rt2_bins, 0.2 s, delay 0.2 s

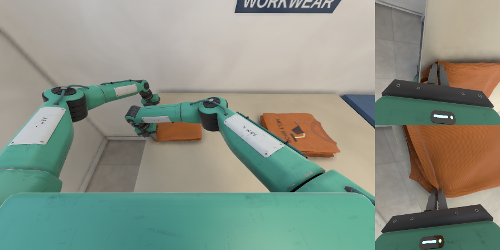R 523 200 19, 0 -23 -97, 2 -97 23, 5. L 750 214 20, 0 -28 -96, 1 -96 28, 5. Base. Head 0 53. Camera 130 3 665, 60 0 -80, 0 -100 0

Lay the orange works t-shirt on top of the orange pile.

0 128 126 134 132 128 128 245 128 126 134 133 128 128 246 128 128 128 128 128
